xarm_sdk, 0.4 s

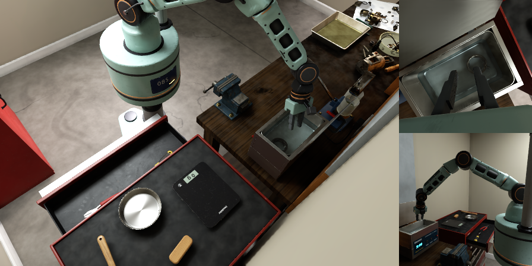R 726 182 268, 35 -18 -92, -30 -95 8, 29. Camera 874 -481 1085, -38 39 -84, 68 74 3
arm.set_servo_cartesian([725.5, 181.6, 268.3, 175.3, -22.7, -15.9])
arm.set_gripper_position(304)

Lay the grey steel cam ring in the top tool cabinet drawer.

arm.set_servo_cartesian([729.6, 172.3, 207.6, 179.8, -19.9, -29.8])
